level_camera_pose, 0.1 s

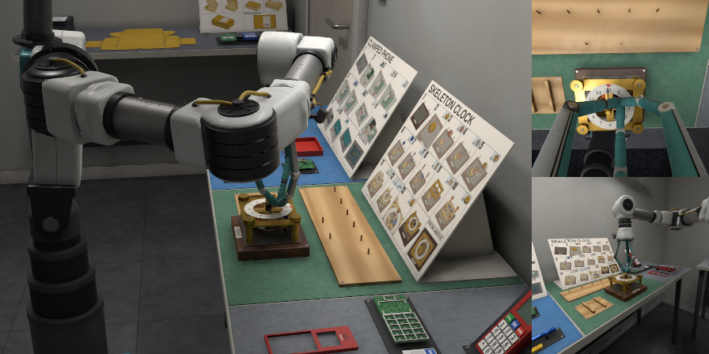R 23 583 1288, 0 100 0, -40 0 -92, 0, tips 0 -5 200, 5 4 200, -5 3 200. Camera 683, 0 38 92, 100 1 0
R506646572500600500460500408000t500500500i500500500m500500500

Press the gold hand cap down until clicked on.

Rt500505498i494497497m506496497
